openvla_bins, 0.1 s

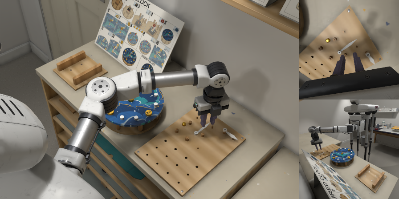R 207 79 1271, -2 70 71, 95 -21 23, 25. Base. Camera 1020, 2 -70 -72

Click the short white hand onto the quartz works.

142 130 129 128 126 125 58 128 128 128
